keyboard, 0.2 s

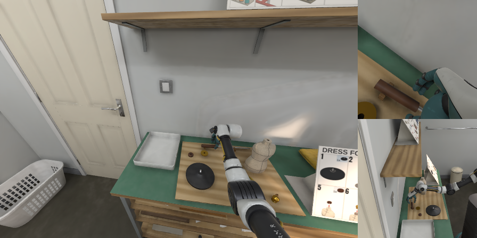R 251 566 614, -14 99 0, 2 0 100, 45, tips 15 17 124, 24 77 125, 6 77 125, -10 40 66, -22 39 59. Base. Camera 612, 1 51 86, 100 -1 0

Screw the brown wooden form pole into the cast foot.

> a1 f9 x11 thumb 0 3 0 index 0 -3 0 middle 0 -3 0
